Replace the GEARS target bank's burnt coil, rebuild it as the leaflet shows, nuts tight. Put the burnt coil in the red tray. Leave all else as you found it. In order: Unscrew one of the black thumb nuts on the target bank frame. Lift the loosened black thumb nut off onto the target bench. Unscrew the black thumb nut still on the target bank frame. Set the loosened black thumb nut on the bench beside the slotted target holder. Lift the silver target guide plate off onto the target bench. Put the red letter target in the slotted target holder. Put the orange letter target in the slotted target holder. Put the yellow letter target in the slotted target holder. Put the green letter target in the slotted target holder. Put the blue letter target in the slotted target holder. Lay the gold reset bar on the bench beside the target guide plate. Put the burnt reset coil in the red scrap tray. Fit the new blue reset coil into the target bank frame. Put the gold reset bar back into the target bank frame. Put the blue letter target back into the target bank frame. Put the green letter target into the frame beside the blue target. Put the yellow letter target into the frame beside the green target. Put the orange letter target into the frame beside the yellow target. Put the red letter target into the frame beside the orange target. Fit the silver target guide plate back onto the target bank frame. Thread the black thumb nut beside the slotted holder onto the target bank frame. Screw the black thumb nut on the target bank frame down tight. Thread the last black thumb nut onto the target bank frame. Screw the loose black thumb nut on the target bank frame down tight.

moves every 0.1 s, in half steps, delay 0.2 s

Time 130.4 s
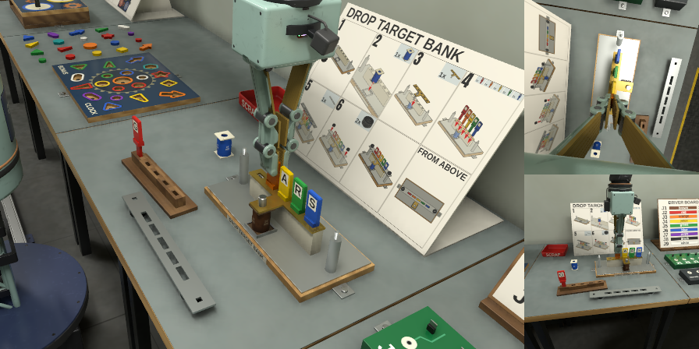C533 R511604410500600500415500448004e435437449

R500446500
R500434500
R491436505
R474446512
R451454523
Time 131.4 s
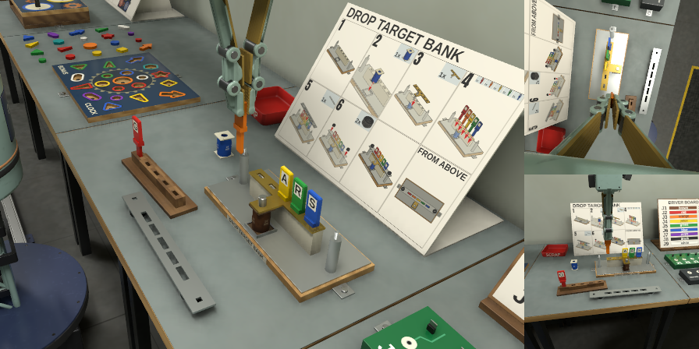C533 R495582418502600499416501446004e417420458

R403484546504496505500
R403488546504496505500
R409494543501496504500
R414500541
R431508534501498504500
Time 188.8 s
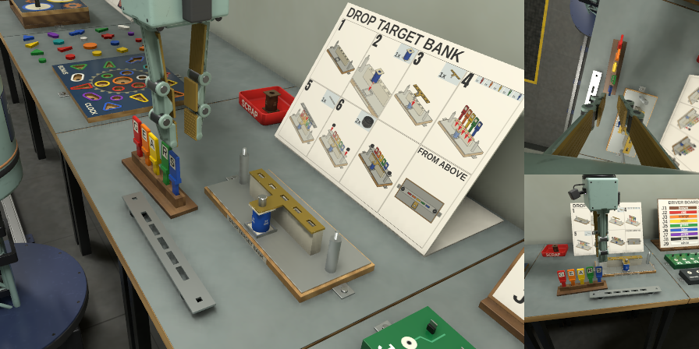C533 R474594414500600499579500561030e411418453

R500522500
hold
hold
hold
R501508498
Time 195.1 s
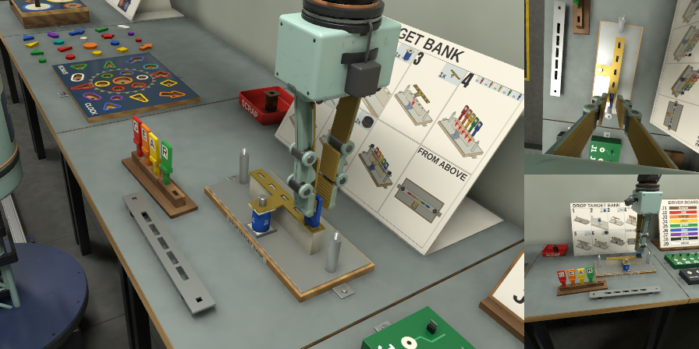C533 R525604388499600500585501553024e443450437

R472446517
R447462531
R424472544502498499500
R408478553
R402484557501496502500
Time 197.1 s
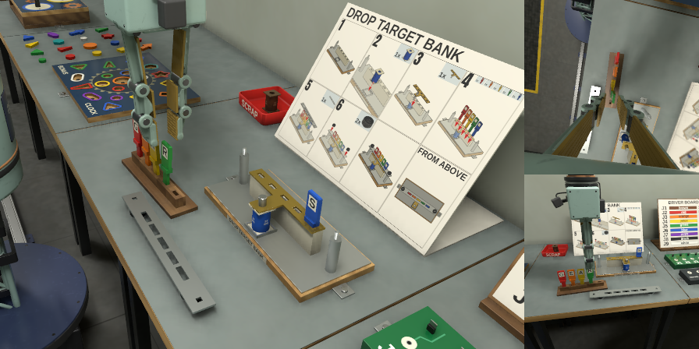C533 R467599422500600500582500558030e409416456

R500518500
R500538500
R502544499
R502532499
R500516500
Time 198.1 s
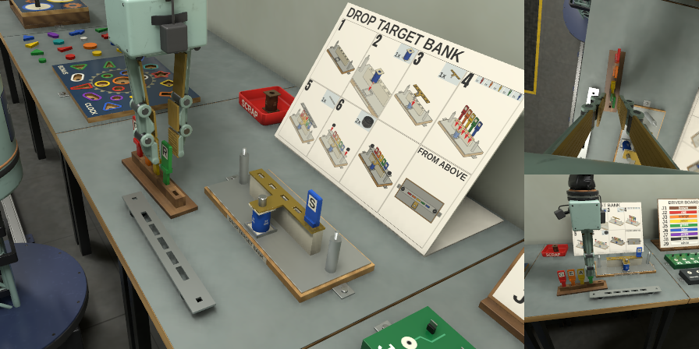C533 R467607422500600500582500558030e415421453

hold
hold
hold
R500496500
R500468500
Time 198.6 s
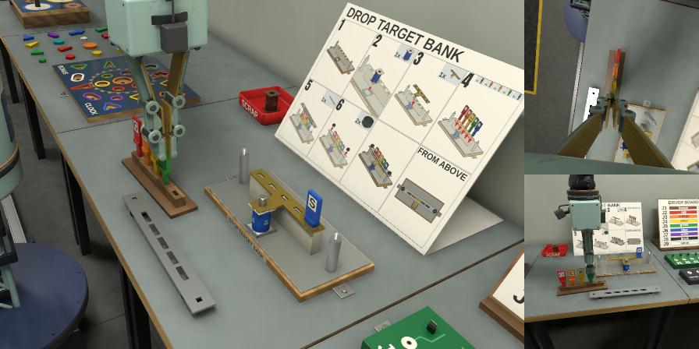C533 R467606422500600500582500558004e415421453

R504440499
R517434493
R535450483
R558462472501502502500
R576464462
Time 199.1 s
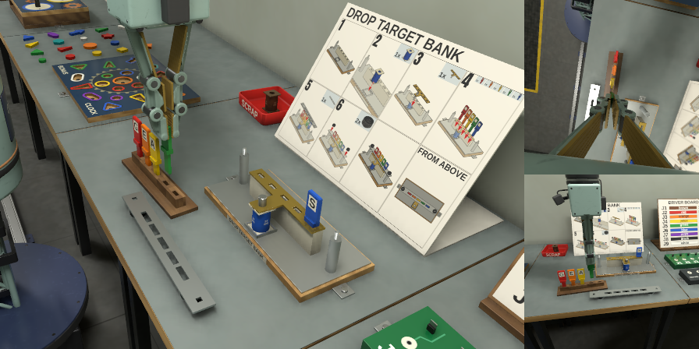C533 R469596421500600499582500558004e409416456

R587470457500504500500
R590476453499504498500
R592480453499504496500
R592484453499504496500
R592488453499504496500
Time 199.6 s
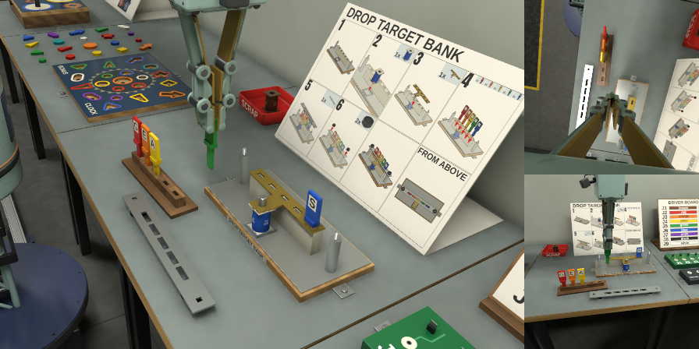C533 R489587411498600500583501556004e415420454

R594492452499504496500
R589498456
R580504461497502497500
R563514468497502497500
R545524478
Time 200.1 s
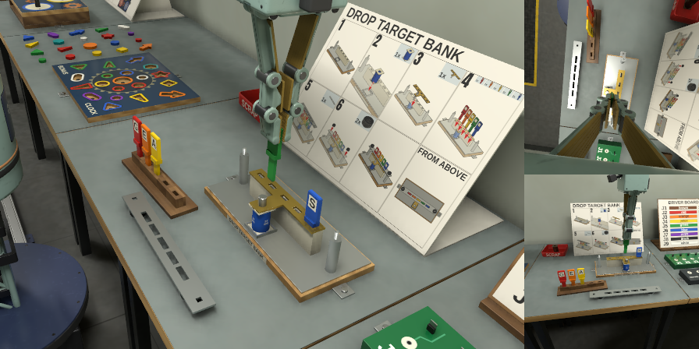C533 R512584399498600501585501553004e428432447

R526536488
R509540495
R500528500
R498510501
hold
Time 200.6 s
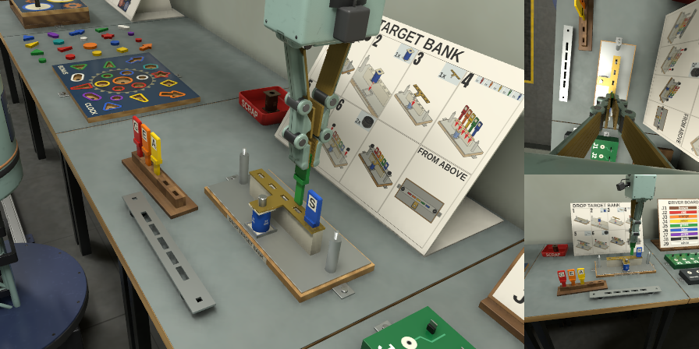C533 R520592395499600500585501553004e436440443

hold
R500510500
R500522500
R500540500
R500548500
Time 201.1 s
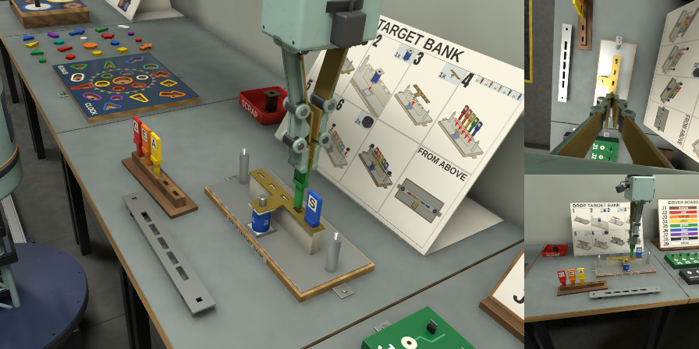C533 R520593395500600500585501553004e436440443

R500548500
R500536500
R500520500
hold
hold
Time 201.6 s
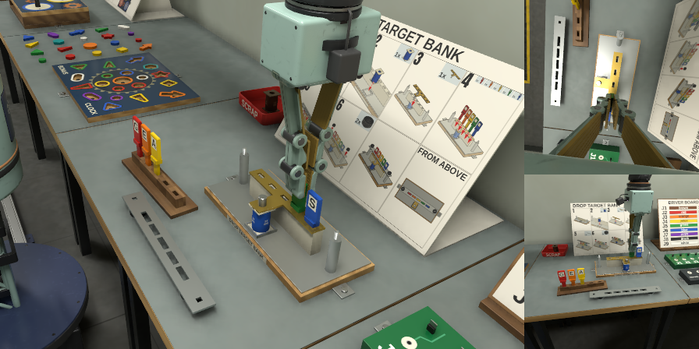C533 R520604395499600500585501553004e440445441

hold
hold
hold
R500502500500500500518
hold
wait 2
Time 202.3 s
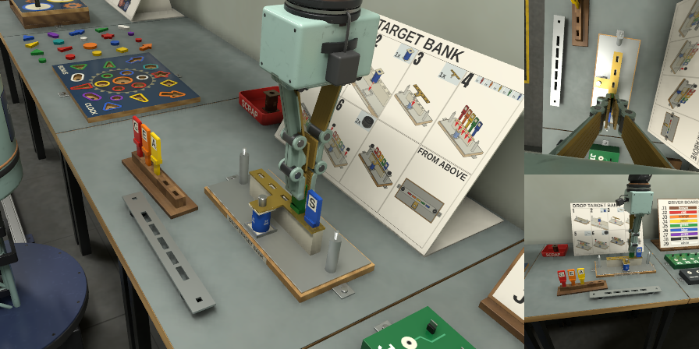C533 R520604395500600500585500553004e440445441

hold
hold
R500496500
R500472500
R497446503500500500506
R481438512
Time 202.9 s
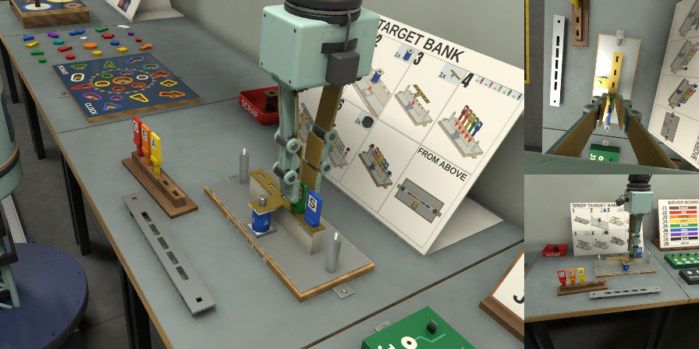C533 R520603395499600500585501553024e440445441

R461452522
R434470537
R415476549500498500500
R404482557501496502500
R402486557502496501500
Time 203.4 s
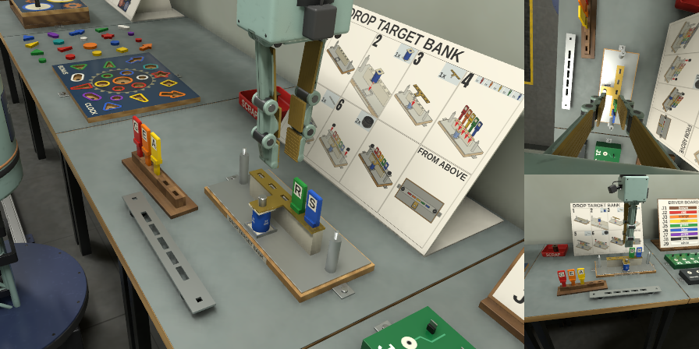C533 R510592401500600499585500553030e431435446

R402494557503496503500
R400496556503496503500
R401500558502496506500
R401504558502496506500
R406508556
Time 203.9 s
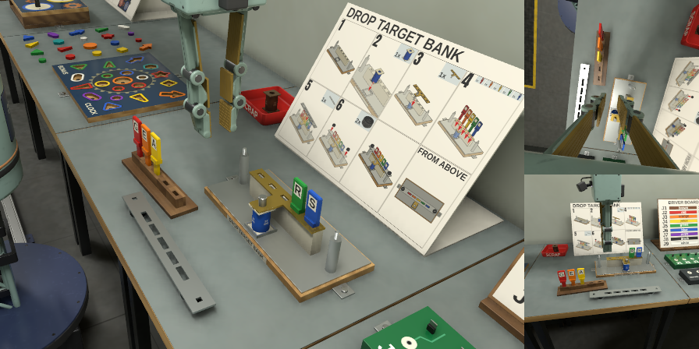C533 R485589416502600499583499556030e415420455

R415514549503496503500
R431522540
R450530528
R475536514
R491534505
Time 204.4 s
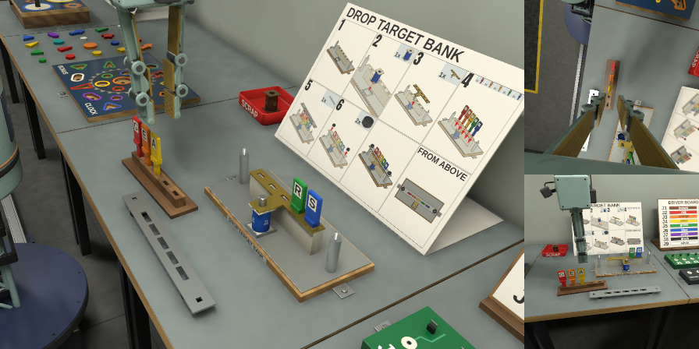C533 R464593428502600499581499558030e403412461

R500522500
hold
R500500500
hold
R500504500
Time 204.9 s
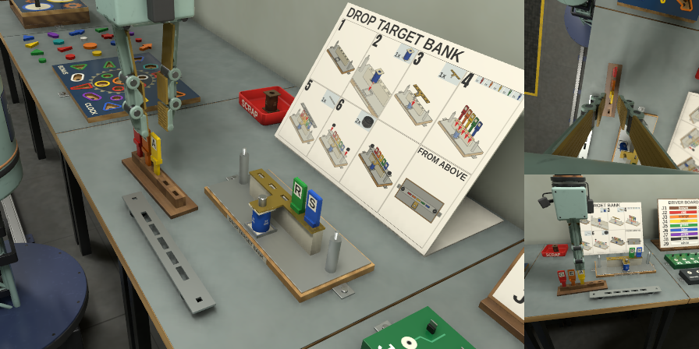C533 R462598429500600500581500558030e407414460

R500520500
R500536500
R500540500
R500532500
R500518500
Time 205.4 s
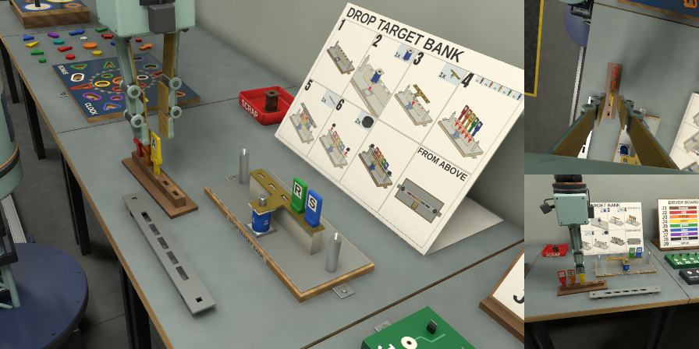C533 R462603429500600500581500558030e410416458

hold
hold
R500498500500500500470
hold
hold
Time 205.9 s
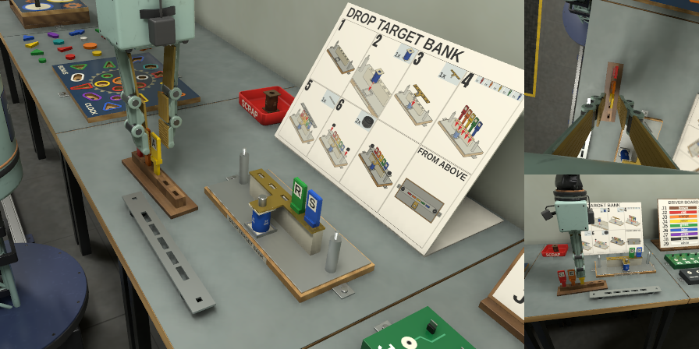C533 R462607429500600500581500558030e413418456

hold
hold
hold
R500496500
R500468500
R502440499
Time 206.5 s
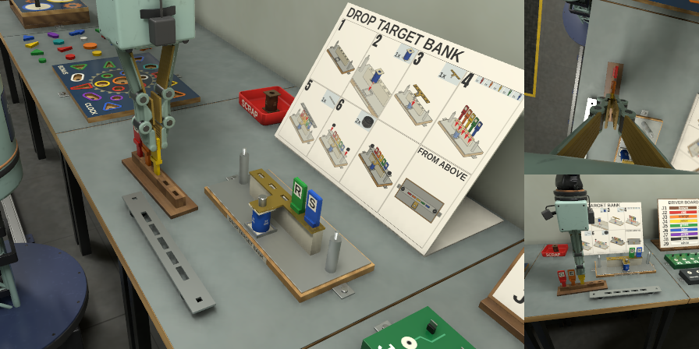C533 R462607429500600500581500558004e413418456

R516434491
R535448483500502500500
R560462471
R579464463501504502500
R591470455
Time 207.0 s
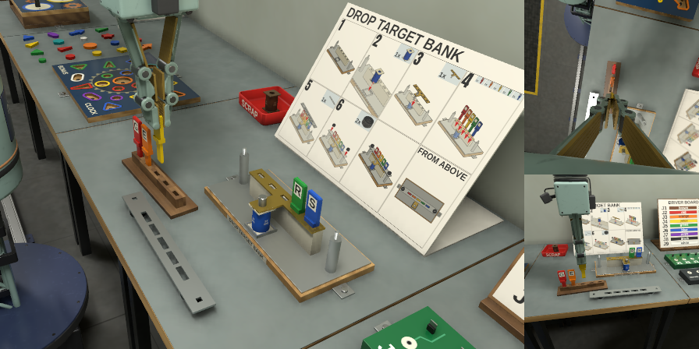C533 R465595427500600500582500558004e406413460

R593476455499504498500
R593480455499504496500
R595482454
R595486454497504497500
R593492455
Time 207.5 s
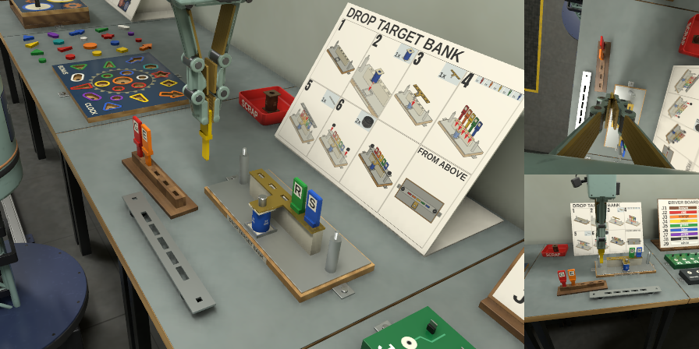C533 R486587417498600501583501555004e414419456

R590498458499504496500
R582504460
R563514468499502496500
R545524476
R524536489
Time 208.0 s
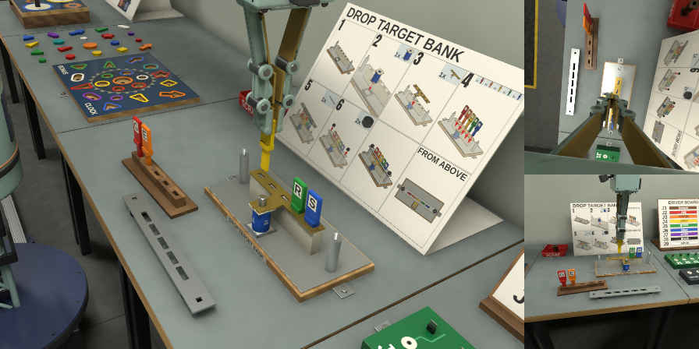C533 R509585406498600501585501553004e427430450

R509538495
R500528500
R498510501
hold
hold
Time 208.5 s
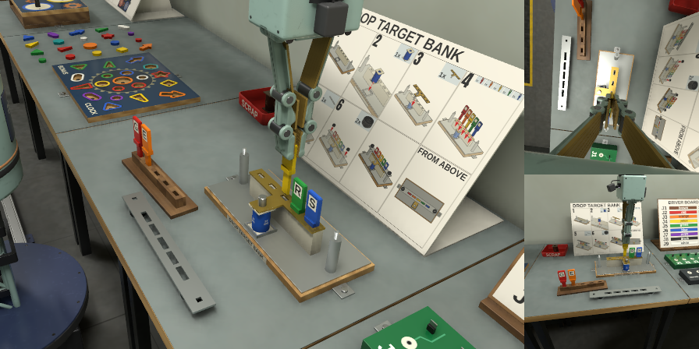C533 R516592403499600500585500552004e433436447

R500504500
R500506500
R500512500
R500518500
R500532500
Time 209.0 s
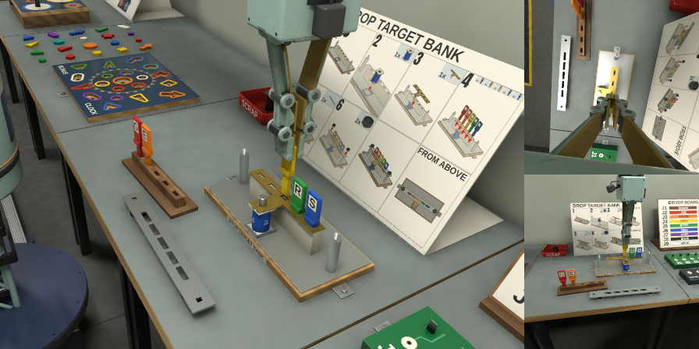C533 R516593403500600500585500552004e433436447

R498546501
R498548501
R500540500
R500520500
hold
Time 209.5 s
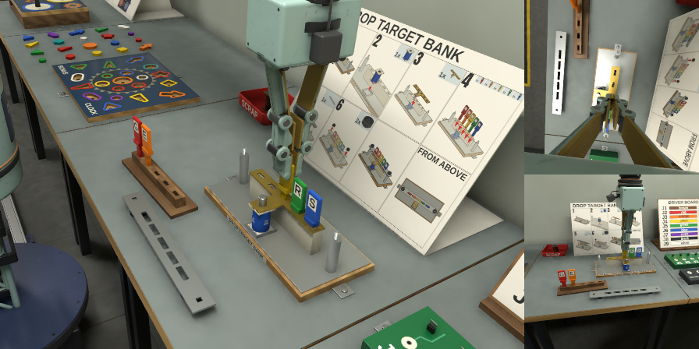C533 R515602403499600500585500552004e437440445

hold
hold
hold
R500502500498500501518
hold
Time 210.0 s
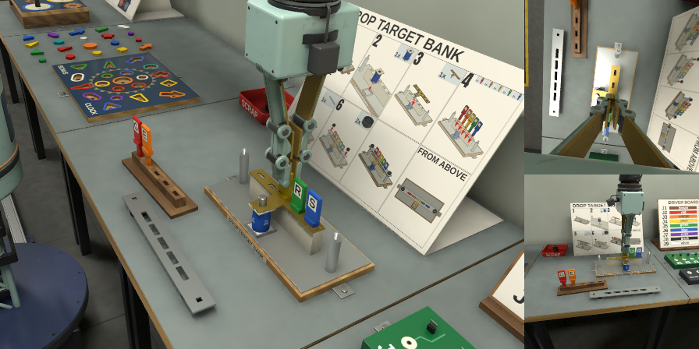C533 R515604403500600500585500552004e438441445

hold
hold
hold
hold
R500494500
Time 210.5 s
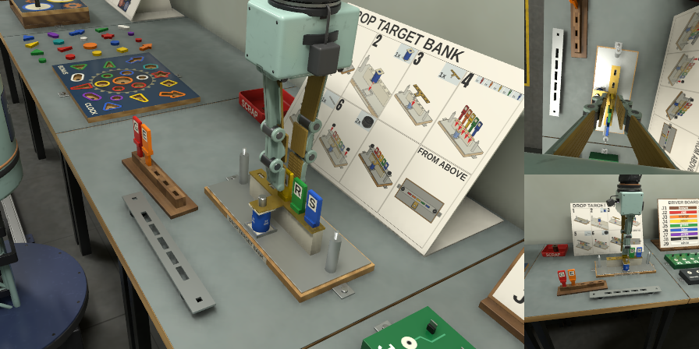C533 R515604403500600500585501552024e438441445

R500470500
R497446503500500500506
R481440512
R461454522
R434470537502498499500
R414476547
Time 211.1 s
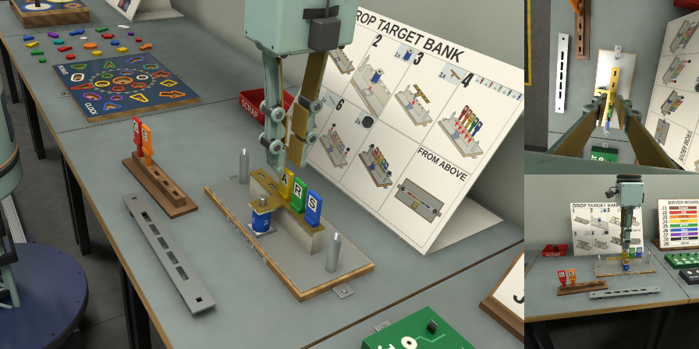C533 R514595404500600499585500552029e433436447

R404482555501496502500
R402488555
R400494556501496504500
R400494556503496503500
R401500558503496503500
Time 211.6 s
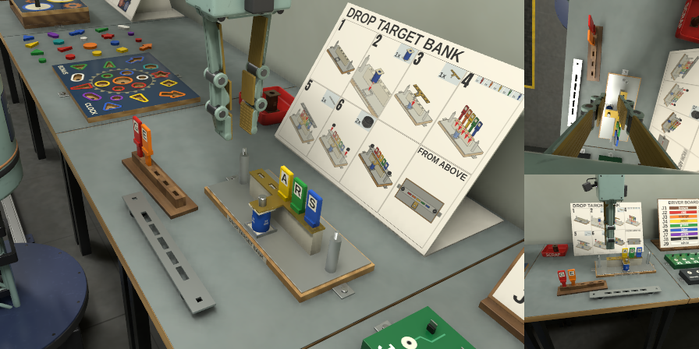C533 R493590416501600499584500554030e418422456

R402504555
R405510552502496506500
R413514550
R431522540
R450530528
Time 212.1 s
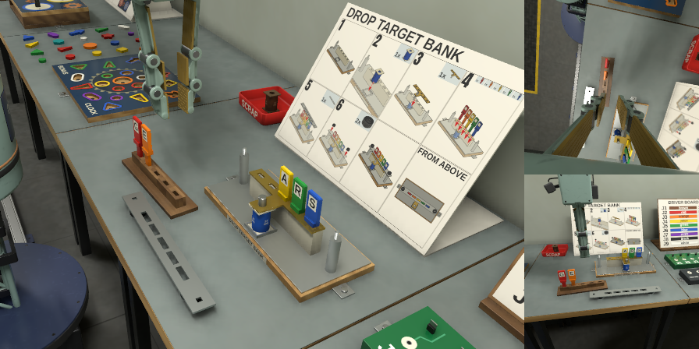C533 R468590430502600499582499557030e404411464

R475536514
R491534505
R498522501
hold
hold
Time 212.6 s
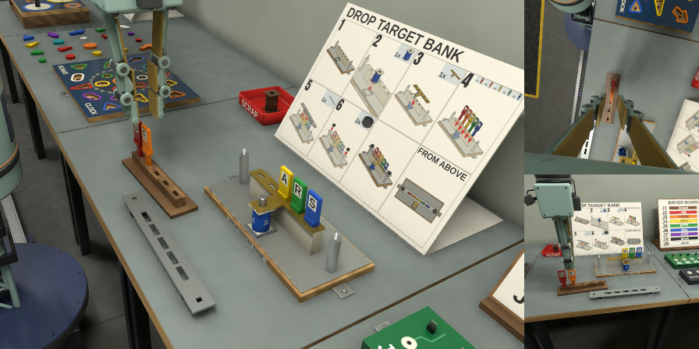C533 R457597436500600499582500558030e403411464

hold
R502520499
R500538500
R502544499
R500532500
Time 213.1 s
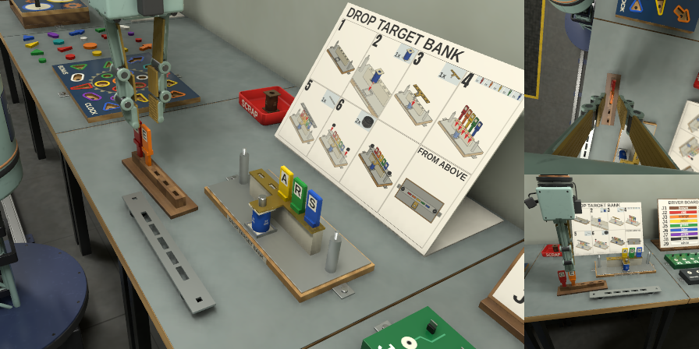C533 R457599436499600500582501558030e406412463

R500516500499498498500
hold
hold
R500500500500500500470
hold
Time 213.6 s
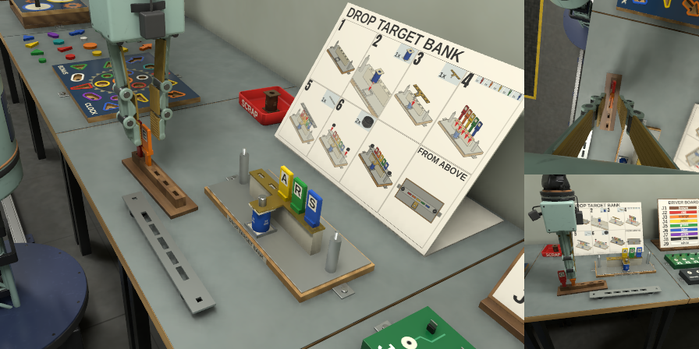C533 R457607436500600500581500558030e411416460

hold
hold
hold
hold
R501494502
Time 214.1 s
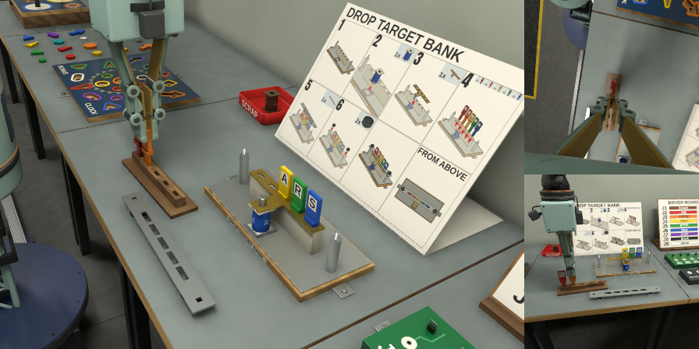C533 R457607436500600500581500558005e411416460

R500468500
R502440499
R515434493
R535448485
R562460470501502502500
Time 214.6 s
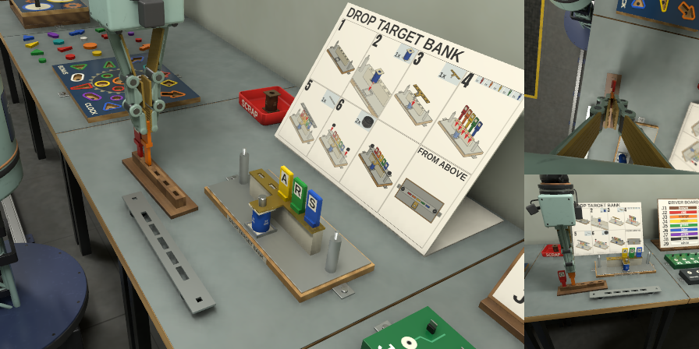C533 R457601436500600500581500558004e406413463

R580464461501504502500
R591470457500504500500
R593476457499504498500
R593480457499504496500
R595484454499504496500
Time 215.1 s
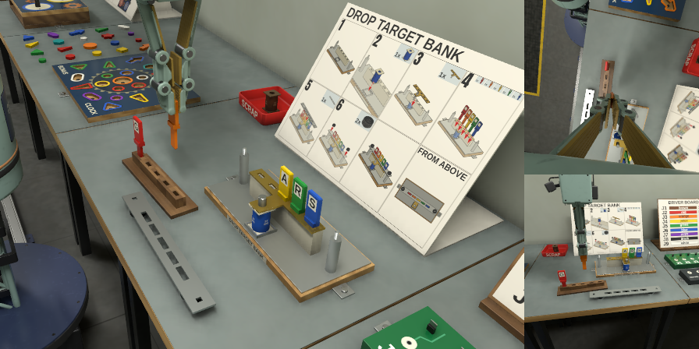C533 R472589429498600500582501557004e407413463

R595488454499504496500
R597490455499504496500
R591496457499504496500
R583504462
R566516469
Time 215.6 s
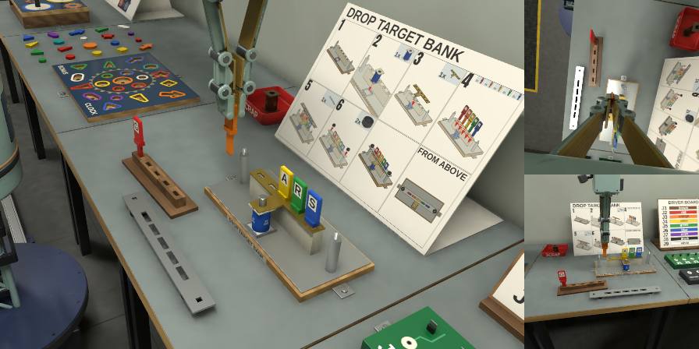C533 R496585417498600501584501554004e419422457

R548524479496502495500
R526534488
R507538496
R500528500
R498512501
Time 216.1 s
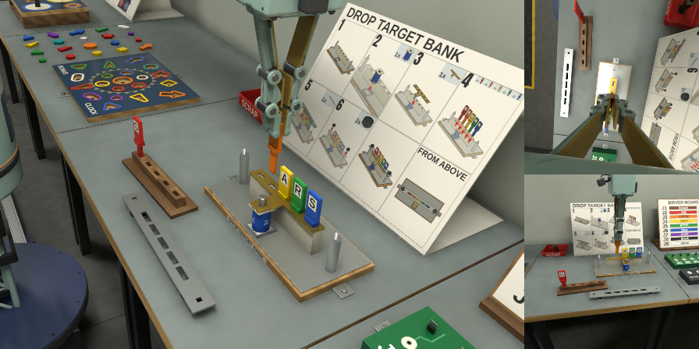C533 R511588411498600500585501552004e429431452

hold
hold
R500510500
R500522500
R500538500
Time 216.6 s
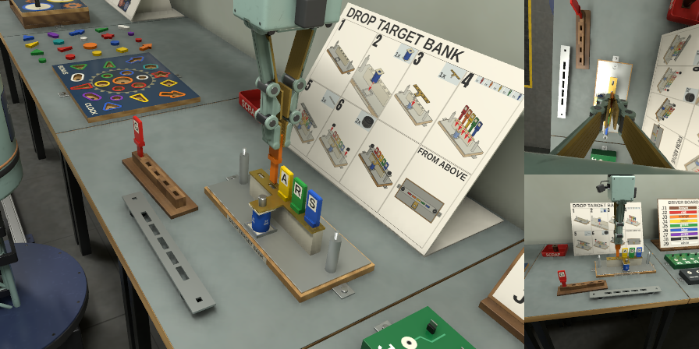C533 R511592410500600500585500552004e430432452

R500546500
R500546500
R500540500
R500520500
hold
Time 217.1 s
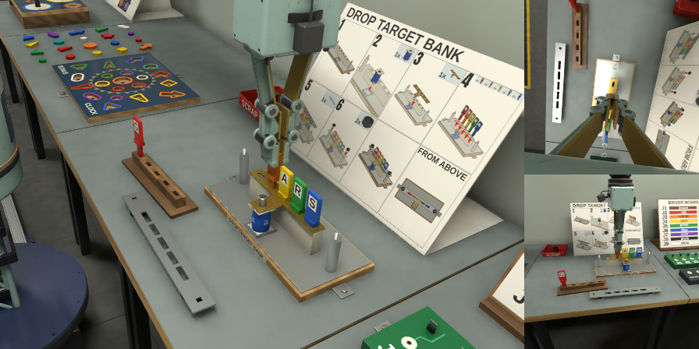C533 R511601410499600500585501552004e434436449

hold
R500502500500500500518
hold
hold
hold
